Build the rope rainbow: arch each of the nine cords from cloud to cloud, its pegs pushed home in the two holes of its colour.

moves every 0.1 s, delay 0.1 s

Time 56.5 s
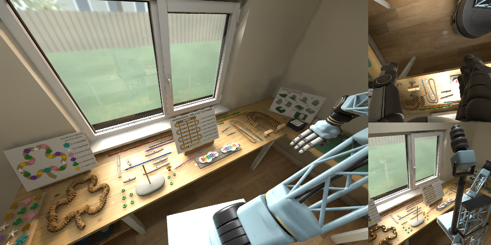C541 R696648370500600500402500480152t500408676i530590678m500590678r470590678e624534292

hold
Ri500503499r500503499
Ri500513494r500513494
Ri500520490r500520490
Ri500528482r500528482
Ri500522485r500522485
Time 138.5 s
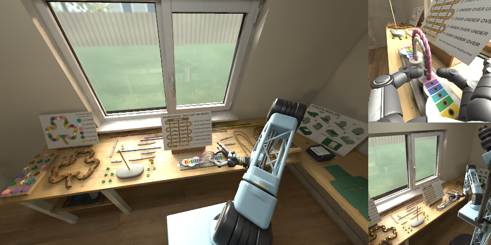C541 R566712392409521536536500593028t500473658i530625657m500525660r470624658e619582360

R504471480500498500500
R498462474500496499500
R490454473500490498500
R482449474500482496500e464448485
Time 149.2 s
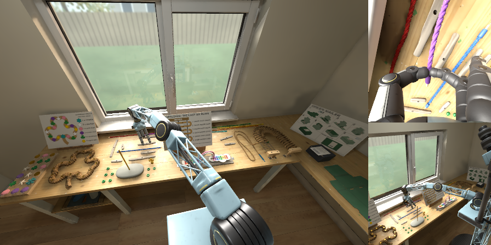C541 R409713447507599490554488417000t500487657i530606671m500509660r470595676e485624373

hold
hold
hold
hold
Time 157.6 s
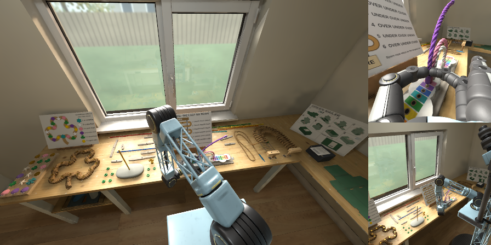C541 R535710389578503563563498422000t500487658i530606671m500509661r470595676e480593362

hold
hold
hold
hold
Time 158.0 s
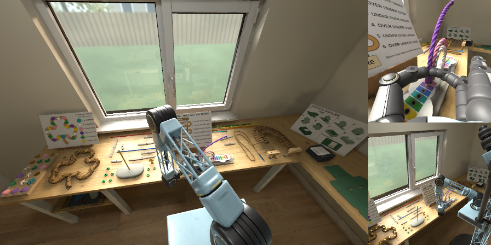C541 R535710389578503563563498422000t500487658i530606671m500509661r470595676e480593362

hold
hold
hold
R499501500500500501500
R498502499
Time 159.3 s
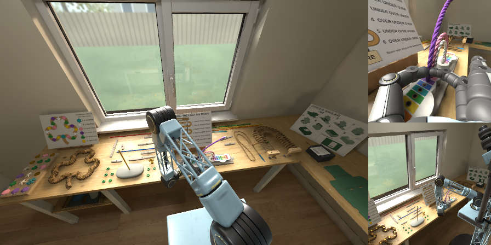C541 R534713388578506563563499422000t500487659i530606671m500509661r470596676e480595363

Rt500508495i500506495m500487492r500507496
Rt500506497i500507495m500491495r500510495
Rt500505497i500506495m500492496r500511494
Rt500505497i500502498r500511494
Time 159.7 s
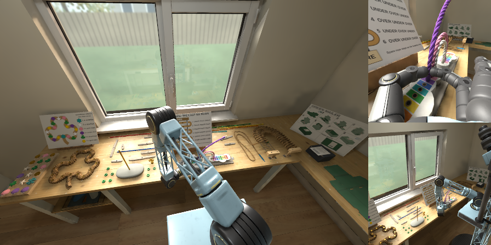C541 R534713388578506563563499422002t500486659i530613667m500511662r470605671e480595363

Ri500503498r500508495
Ri500502499r500506496
Ri500502499r500503497
Ri500503497
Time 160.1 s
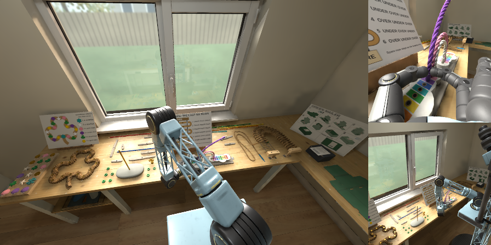C541 R534713388578506563563499422002t500485659i530617664m500511662r470614666e480595363

Rr500502498
hold
hold
hold
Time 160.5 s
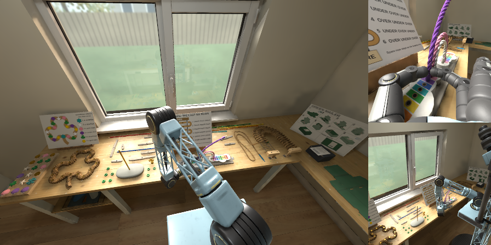C541 R534713388578506563563499422002t500485659i530614666m500511662r470616664e480595363

hold
Ri500506495
hold
hold
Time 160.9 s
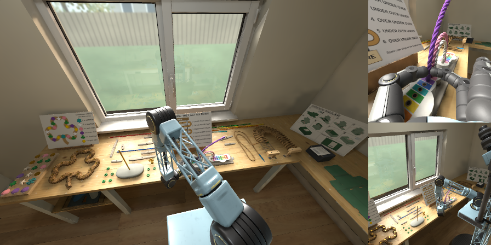C541 R534713388578506563563499422002t500485659i530615665m500511662r470616664e480595363

hold
hold
hold
hold
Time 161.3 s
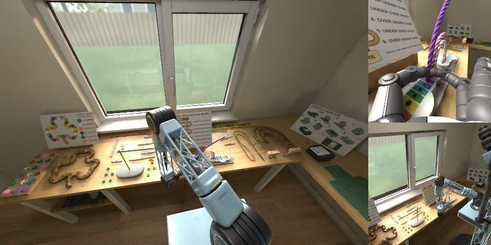C541 R534713388578506563563499422002t500485659i530616664m500511662r470616664e480595363

hold
hold
hold
hold
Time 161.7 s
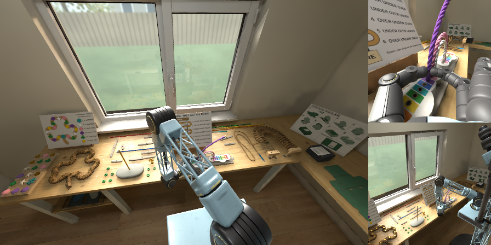C541 R534713388578506563563499422002t500485659i530616664m500511662r470616664e480595363

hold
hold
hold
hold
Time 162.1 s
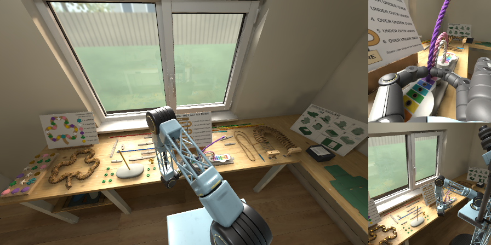C541 R534713388578506563563499422002t500485659i530616664m500511662r470616664e480595363

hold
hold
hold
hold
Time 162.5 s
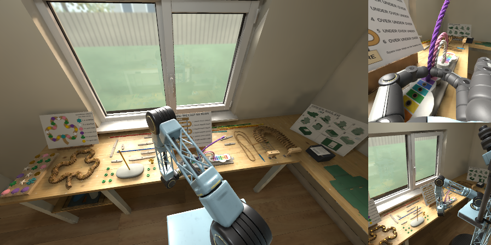C541 R534713388578506563563499422003t500485659i530616664m500511662r470616664e480595363

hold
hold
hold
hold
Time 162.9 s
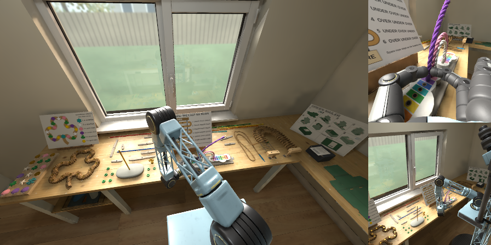C541 R534713388578506563563499422003t500485659i530616664m500511662r470616664e480595363

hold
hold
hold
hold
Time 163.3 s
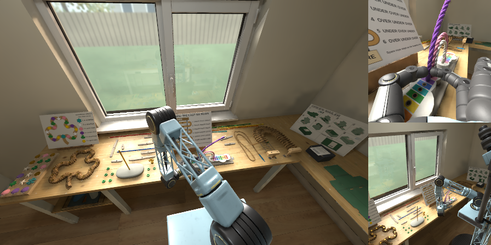C541 R534713388578506563563499422002t500485659i530616664m500511662r470616664e480595363

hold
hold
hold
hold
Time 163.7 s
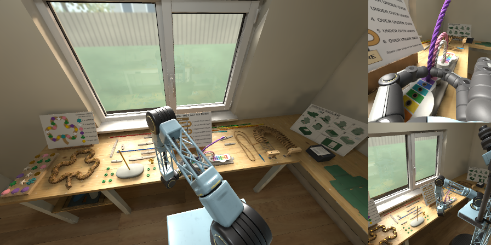C541 R534713388578506563563499422003t500485659i530616664m500511662r470616664e480595363

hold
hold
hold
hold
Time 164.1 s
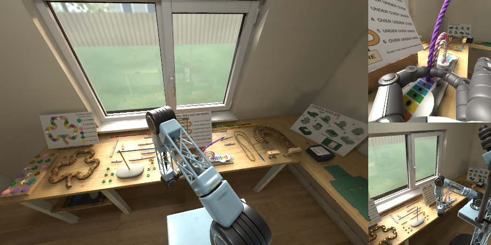C541 R534713388578506563563499422003t500485659i530616664m500511662r470616664e480595363

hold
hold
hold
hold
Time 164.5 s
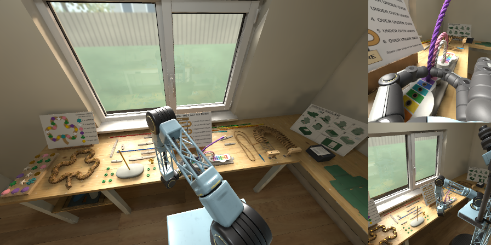C541 R534713388578506563563499422003t500485659i530616664m500511662r470616664e480595363

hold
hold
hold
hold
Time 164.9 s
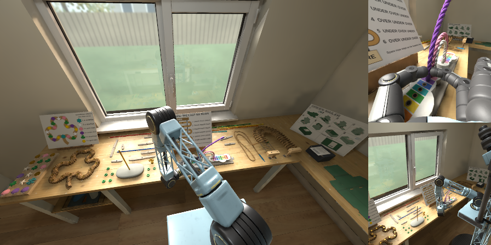C541 R534713388578506563563499422002t500485659i530616664m500511662r470616664e480595363

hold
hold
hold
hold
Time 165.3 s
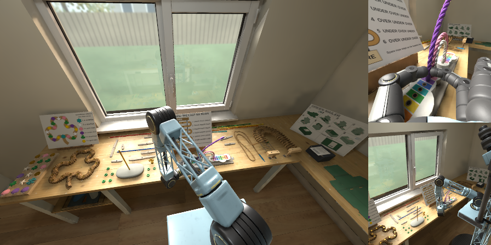C541 R534713388578506563563499422002t500485659i530616664m500511662r470616664e480595363

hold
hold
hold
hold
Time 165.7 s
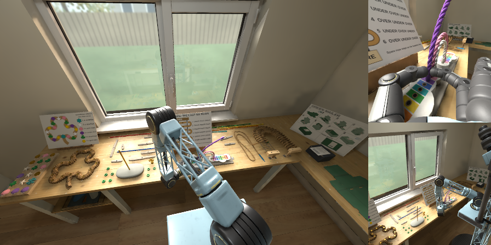C541 R534713388578506563563499422002t500485659i530616664m500511661r470616664e480595363

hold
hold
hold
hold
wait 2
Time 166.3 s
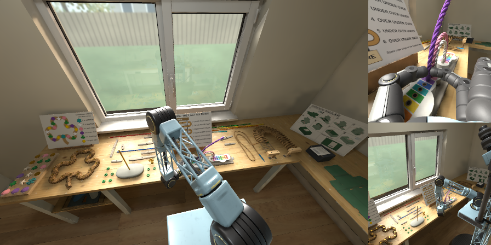C541 R534713388578506563563499422002t500485659i530616664m500511661r470616664e480595363

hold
Rt500507496i500503497m500490495r500499501
Ri500503498m500489495r500498502
Rt500508495m500488494
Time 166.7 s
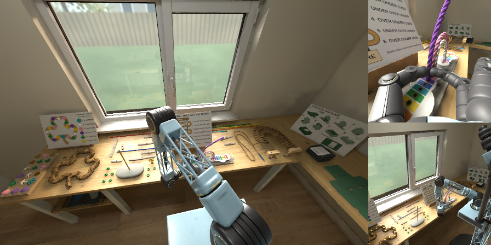C541 R534713388578506563563499422002t500485659i530616664m500511661r470616663e480595363

Ri500505496m500489494
Rt500502497i500505496m500497496r500502498
R501503500t500494498i500505496m500508498r500507494
R501502500t500489500i500505496m500513499r500510492
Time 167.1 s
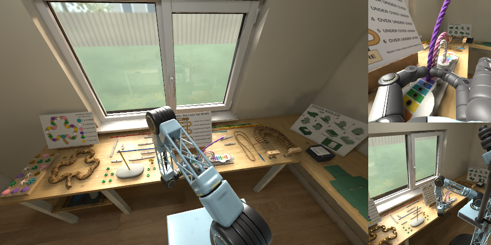C541 R534713388578506563563499422004t500484659i530619662m500511661r470615665e480595363

R501500499t500489501i500505495m500514500
R500498499t500492500m500509501
R498497499t500497499
R496497497e502497500
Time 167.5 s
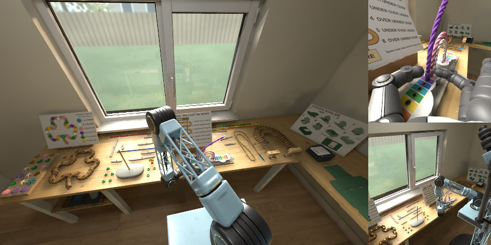C541 R534713388578506563563499422025t500475659i530623658m500523660r470625657e480595362

R493494494500501500500
R490488490501503501500
R487479487504506503500
R485467483507510506500
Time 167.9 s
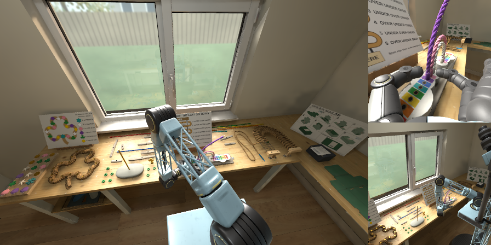C541 R530709384579507561561501421027t500474658i530625657m500524660r470625657e480589360

R486455482510514508500
R489448482512517510500e520446482
R493446483513519510500e526445481
R497445485514520510500e528446478
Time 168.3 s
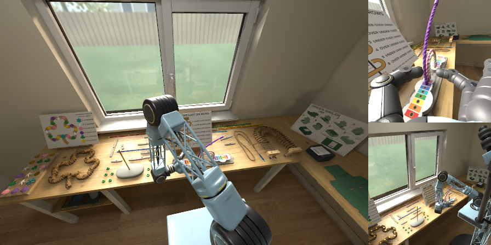C541 R526693377587510548546517413027t500474658i530625657m500524660r470625657e484573354

R499446487514520510500e530448475
R501446489514520510500e532450473
R505446491515521509500e534453471
R507445492516521509500e535455469
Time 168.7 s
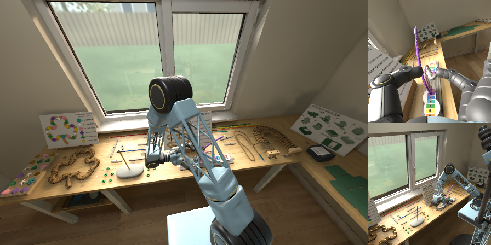C541 R525670371595517524516540410027t500474658i530625657m500524660r470625657e497550343

R509445494518523510500
R511444495519525510500
R514444498520527511500
R516444500522529511500
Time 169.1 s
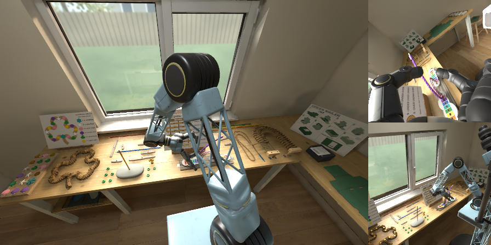C541 R528647367595530499480561423027t500474658i530625657m500524660r470625657e513531328

R520445502524531511500
R522448506525533512500
R524454509526534512500
R526462513526535511500
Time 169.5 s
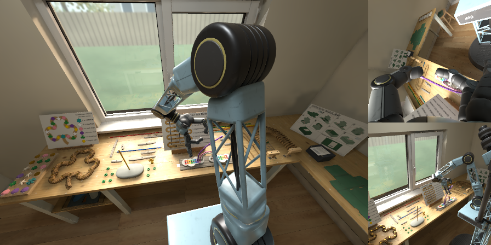C541 R536625367581552473441573465027t500474658i530625657m500524660r470625657e531518311

R526471516526536511500
R527480519526536511500
R527489520526536511500
R526498522525535511500
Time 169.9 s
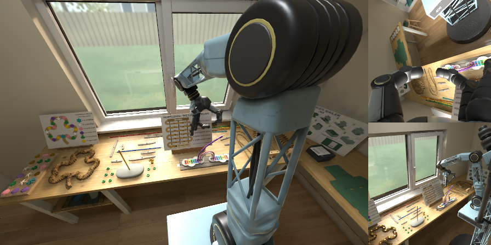C541 R546612374551577462427562529027t500474658i530625657m500524660r470625657e542512299

R525507524525535511500
R523515525525536512500
R520521524524534512500
R517525521522530510500
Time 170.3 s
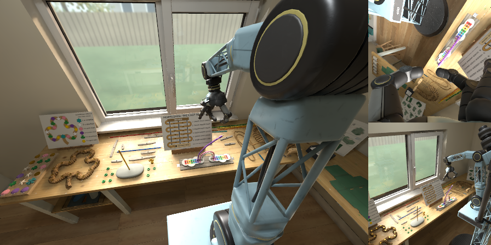C541 R556615384519595475450531581027t500474658i530625657m500524660r470625657e548511292

R512524517518524508500
R507519511513516506500
R503513505508509504500
R500507501
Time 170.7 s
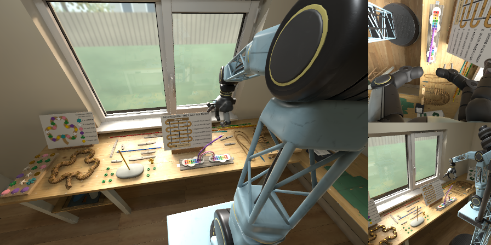C541 R561624392501600497482504598027t500474658i530625657m500524660r470625657e551510289

R500503500
hold
hold
hold
hold
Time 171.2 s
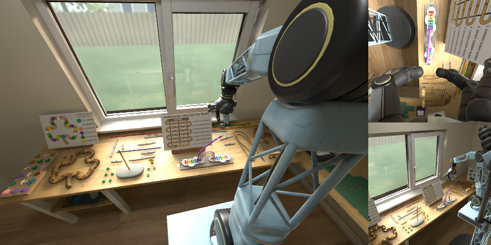C541 R561626393500600500485500599027t500474658i530625657m500524660r470625657e552510288

R499501500
hold
R499501499
hold
hold
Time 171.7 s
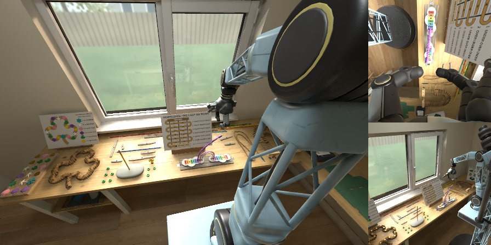C541 R561626393500600500485500599027t500474658i530625657m500524660r470625657e552510288

R498503498504500494500
R496506495508499487500
R493510492510499482500
R492515491511499480500
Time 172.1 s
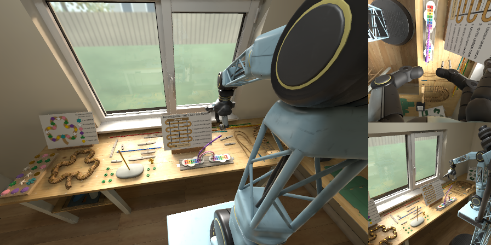C541 R560628392512599507484495599027t500474658i530625657m500524660r470625657e551509282

R492518492511498480500
R492518491511498480500
R493519492512498480500
R494521493511498480500
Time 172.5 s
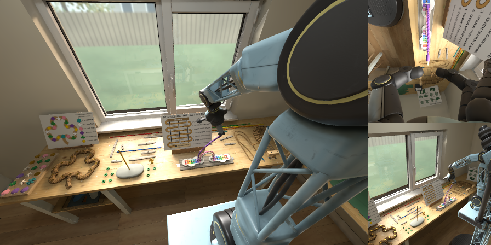C541 R558634389535591520480486597027t500474658i530625657m500524660r470625657e550509279

R494521492511498480500
R495520494510498482500
R497516496509498484500
R499511498506498489500
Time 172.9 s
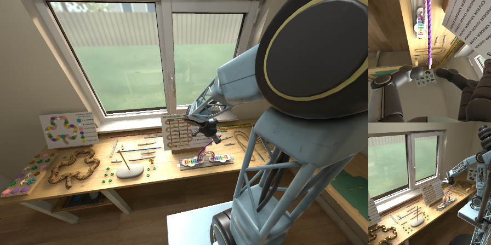C541 R556642386557574535473477594027t500474658i530625657m500524660r470625657e545510285

R499505499503499495500
hold
hold
R500501501
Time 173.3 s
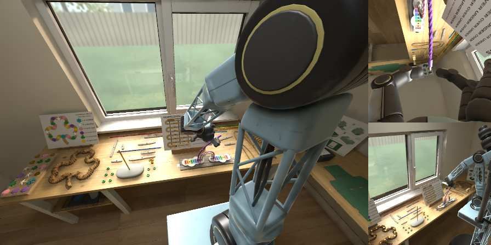C541 R556645386564566540469475592027t500474658i530625657m500524660r470625657e542511290

R501503502500500499500
R502506503500500498500
R503512506499499497500
R504515508499499496500
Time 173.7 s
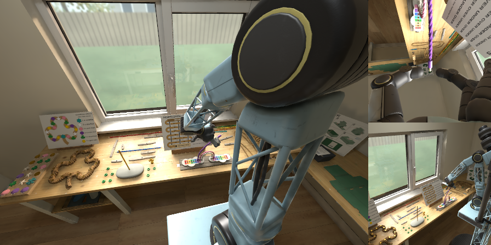C541 R556647387565565540468476592027t500474658i530625657m500524660r470625657e540512295

R506517509499499496500
R507516508
R508513507500500498500
R509509506
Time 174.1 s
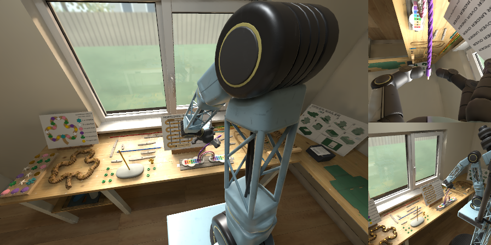C541 R559653390567563539467478592027t500474658i530625657m500524660r470625657e537514303

R507507504
R505504502
hold
R500500501
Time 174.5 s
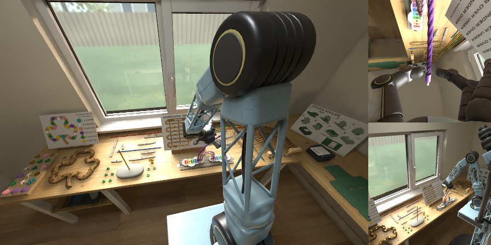C541 R562656392568562539467479592027t500474658i530625657m500524660r470625657e536516307

hold
R500500500
Rt500503500m500498500
Rt500507500m500495500
Rt500506500
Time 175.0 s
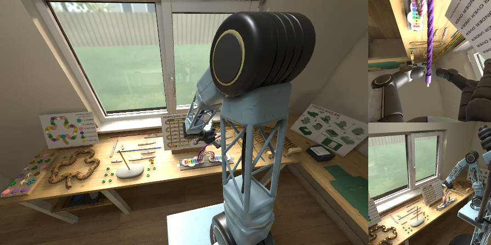C541 R562656392568562539466478592025t500475658i530625657m500524660r470625657e536516307

Rm500495500
Rt500503500m500495500
Rm500495500
Rt500503500m500495500
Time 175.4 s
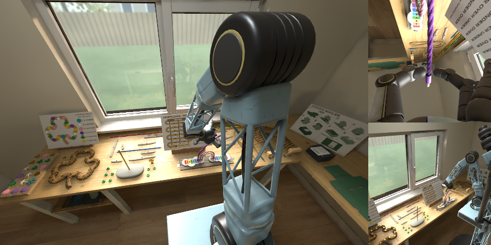C541 R562656392568562539466478592014t500480658i530625657m500517660r470625657e536516307

Rt500503500m500495500
Rt500504500m500495500
Rt500504500m500495500
Rt500505499m500494499
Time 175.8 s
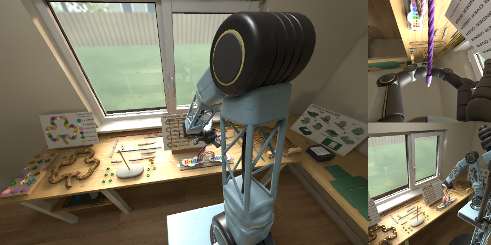C541 R562656392568562539466478592008t500482659i530625657m500514661r470625657e536516307

Rt500503498i500499501m500494497
Rt500510494i500496504m500484490r500497503
Rt500516490i500493506m500475483r500493506
R501500500500499501500t500517489i500493506m500473481r500491508
R504502500498499504500i500492506m500474482r500492507
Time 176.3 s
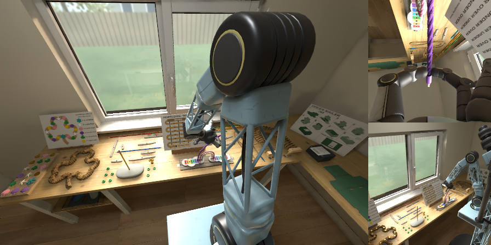C541 R562656392568562539466478592004t500484658i530622659m500512660r470622659e536516307

R510504501496498509500t500515491i500492506m500476485r500492506
R516508502493498516500t500512493i500492506m500480488r500491506
R521511501491498521500t500510494i500492505m500483490r500493505
R519510502492498520500i500492505r500493505
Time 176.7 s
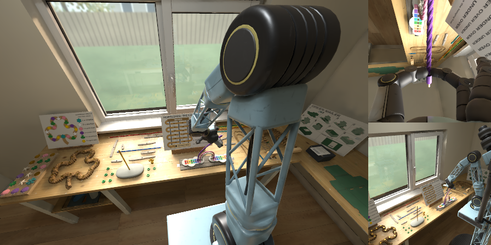C541 R565659392559572537467480592004t500484658i530612667m500511660r470611668e541514303

R515509503493499517500t500512493i500492505m500481488r500494504
R512508502494500515500t500513492i500492505m500479487r500499500
R512508502495500515500t500515491i500492504m500476485
R512508502495500515500t500516490m500474483r500501499
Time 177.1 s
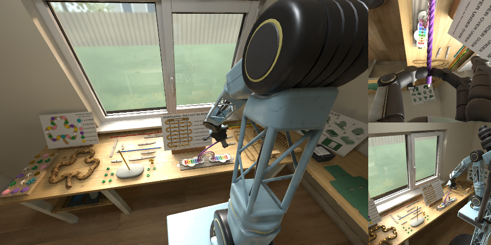C541 R572664393536589527471483594004t500484658i530602673m500511660r470605672e550513301

R511509502495501515500r500496502
R510510502495502514500i500496501r500494503e517504510
R509511501495502514500t500517490e517505512
R508511501496502514500r500495502e519505513
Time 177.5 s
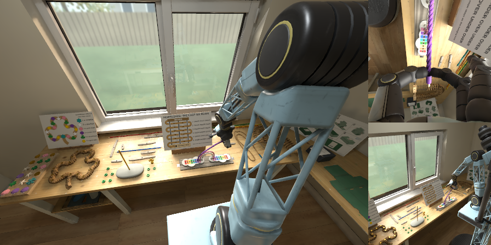C541 R576667394520596521475484595003t500484658i530597675m500511660r470603673e555514304

R509511502496502515500r500495502e522506515
R509513502495503517500r500495502e526509518
R508515502495504519500m500474482e529512521
R508516502495504520500e531514524
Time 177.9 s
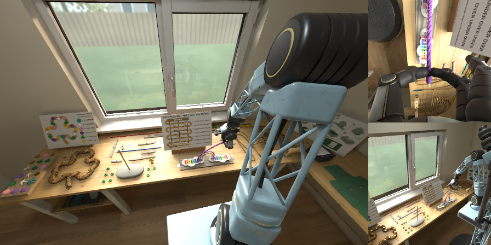C541 R579672394500599514481486597003t500485658i530594676m500511660r470597675e564516310

R508519501495505523500e535518529
R506524502495506528500e541525535
R505526502496507530500e543532540
R502525502498507530500e547536537
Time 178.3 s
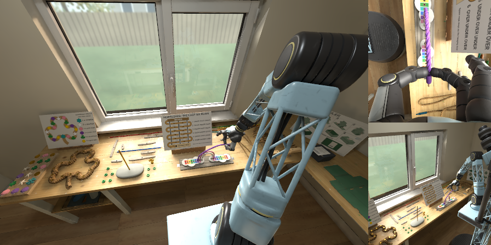C541 R581682395464593508494490599003t500485658i530594676m500511660r470595676e582527327

R499525501499507530500
R497524500499507530500
R495523500499506529500e556547524
R491522500500506528500e545550527
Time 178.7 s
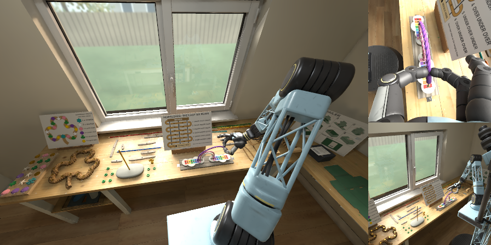C541 R580691396434575510506492600003t500485658i530594676m500511660r470595676e599540336

R489521499501505527500e543552524
R488519498502505526500e545553517
R487517497502504526500
R485516497502503525500
